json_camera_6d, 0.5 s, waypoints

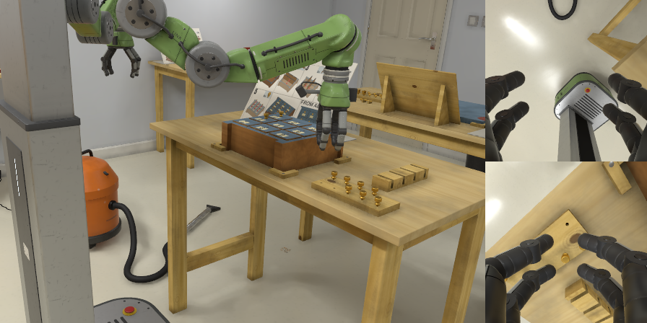R 210 -46 1125, -4 94 32, 0 -32 95, 24, tips 18 -20 146, 18 20 146, -18 20 147, -18 -20 146. L -450 -332 1721, -4 95 32, 98 10 -18, 83, tips 18 49 146, 18 -50 146, -18 -49 147, -18 50 147. Base. Camera 435, 4 -95 -32
{"right": {"position": [0.210, -0.046, 1.125], "rotation": [-0.999, -0.039, -0.009, 0.004, -0.325, 0.946], "gripper": 0.024, "thumb": [0.018, -0.020, 0.146], "index": [0.018, 0.020, 0.146], "middle": [-0.018, 0.020, 0.147], "ring": [-0.018, -0.020, 0.146]}, "left": {"position": [-0.450, -0.332, 1.721], "rotation": [0.206, -0.311, 0.928, 0.978, 0.099, -0.184], "gripper": 0.083, "thumb": [0.018, 0.049, 0.146], "index": [0.018, -0.050, 0.146], "middle": [-0.018, -0.049, 0.147], "ring": [-0.018, 0.050, 0.147]}, "base": [0.000, 0.000, 0.000]}

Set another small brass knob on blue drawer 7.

{"right": {"position": [0.235, 0.027, 1.084], "rotation": [-0.993, -0.075, 0.096, 0.115, -0.314, 0.942], "gripper": 0.023, "thumb": [0.018, -0.020, 0.146], "index": [0.018, 0.020, 0.146], "middle": [-0.018, 0.019, 0.147], "ring": [-0.018, -0.020, 0.146]}, "left": {"position": [-0.450, -0.332, 1.721], "rotation": [0.215, -0.306, 0.927, 0.976, 0.102, -0.193], "gripper": 0.084, "thumb": [0.018, 0.050, 0.146], "index": [0.018, -0.049, 0.147], "middle": [-0.018, -0.050, 0.146], "ring": [-0.018, 0.050, 0.147]}, "base": [0.000, 0.000, 0.000]}
